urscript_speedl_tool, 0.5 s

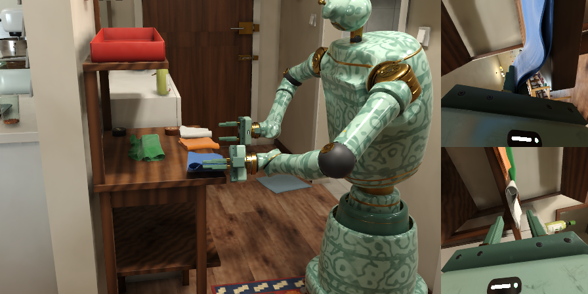R 7 539 1827, -98 0 -19, 0 -100 2, 49. L -42 500 1337, -100 0 -8, 4 89 -46, 3. Base. Camera 1324, 0 31 95, 100 0 0

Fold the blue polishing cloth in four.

speedl(in_tool([0.000, 0.000, 0.000, 0.00, 0.00, 0.00]), a=5) # right
rq_move(142) # right
speedl(in_tool([0.014, -0.053, 0.000, 0.00, 0.00, 0.59]), a=5) # left
rq_move(255) # left
set_base([0.000, 0.000, 0.000])
